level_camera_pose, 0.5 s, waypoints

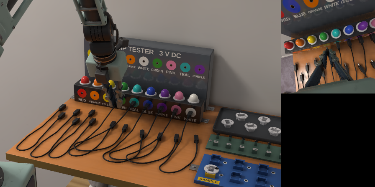R -61 559 1150, 13 91 40, 95 0 -32, 11. Camera 610, 1 42 91, 100 -2 0
R485640537513591540595500468011

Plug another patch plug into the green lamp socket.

R485640539514591540595499467000
